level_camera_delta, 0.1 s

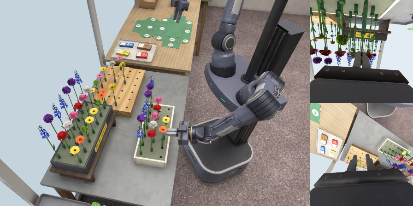R 130 683 1248, -18 98 -8, 37 -1 -93, 26. L 55 956 646, -97 18 16, -16 0 -99, 4. Base. Camera 1914, 1 75 66, 100 -1 0

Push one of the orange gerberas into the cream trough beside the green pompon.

R500500500 L501508500500500500502 B500500500
